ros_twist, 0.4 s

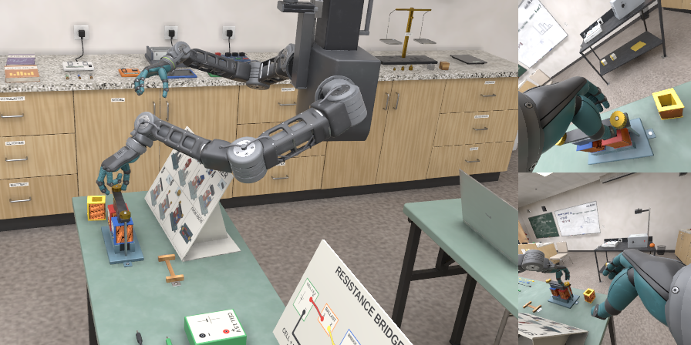R 542 -305 347, 6 72 -69, 95 17 25, 69, tips 15 5 124, 21 88 126, 4 89 125, -12 89 122. L 685 85 165, 3 1 -100, -94 -35 -3, 40, tips 16 -17 125, 24 -71 125, 6 -72 125, -10 -40 66. Base. Camera 690 1808 1024, -23 -88 -42, -97 22 8

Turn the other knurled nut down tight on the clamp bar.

right_twist: {linear: {x: 0.000, y: 0.000, z: 0.000}, angular: {x: 0.00, y: 0.00, z: 0.00}}
right_gripper: {position: 0.069}
right_thumb: {thumb_x: 0.000, thumb_y: 0.000, thumb_z: 0.000}
right_index: {index_x: 0.000, index_y: 0.000, index_z: 0.000}
right_middle: {middle_x: 0.000, middle_y: 0.000, middle_z: 0.000}
right_ring: {ring_x: 0.000, ring_y: 0.000, ring_z: 0.000}
left_twist: {linear: {x: -0.036, y: -0.089, z: 0.000}, angular: {x: 0.01, y: -0.01, z: 0.03}}
left_gripper: {position: 0.035}
left_thumb: {thumb_x: 0.003, thumb_y: 0.001, thumb_z: 0.001}
left_index: {index_x: 0.000, index_y: 0.000, index_z: 0.000}
left_middle: {middle_x: 0.000, middle_y: 0.000, middle_z: 0.000}
left_ring: {ring_x: 0.000, ring_y: 0.000, ring_z: 0.000}
cmd_vel: {linear: {x: 0.000, y: 0.000}, angular: {z: 0.003}}
